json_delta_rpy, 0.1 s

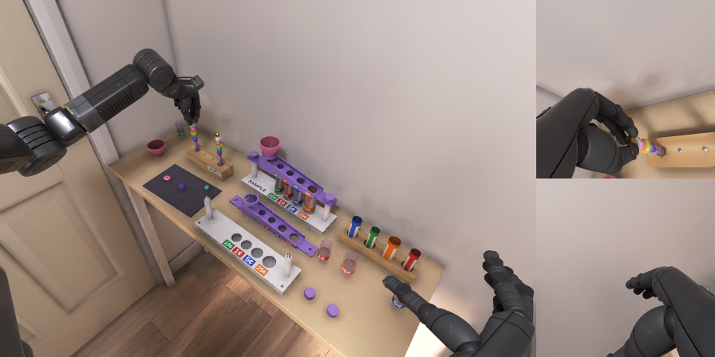R 470 -214 337, 58 76 -29, 81 -53 24, 96, tips 15 -12 123, 21 106 124, 4 106 125, -13 107 122, -28 104 102. L 520 532 161, -1 0 -100, -83 -56 1, 4, tips 16 -37 124, 24 -56 125, 6 -55 125, -10 -40 64, -21 -39 58. Base. Camera 189 -222 659, 47 56 -68, 77 -64 2

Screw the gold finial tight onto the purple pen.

{"left": {"rotation": {"roll": 0.0, "pitch": -0.1, "yaw": -10.7}, "grip": 0.00, "ring": {"ring_x": 0.0, "ring_y": 0.0, "ring_z": -1.7}}}
